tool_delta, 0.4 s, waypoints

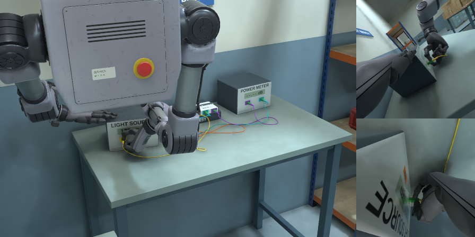R -243 739 1482, -92 13 37, 1 96 -29, 0, tips 12 37 108, 21 55 111, 5 45 64, -12 43 57, -28 40 52. L -350 714 1508, 37 91 16, -86 41 -32, 29, tips 56 -104 74, 30 -143 97, 5 -154 102, -20 -144 98, -44 -122 85. Base. Camera 789, -1 40 92, 100 3 0

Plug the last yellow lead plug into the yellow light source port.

R505493506501500500500t507525483i498474478m500500498r500500499l500500500 L506511513491502499485t499500500i498515514m500515514r501508508 B500500500
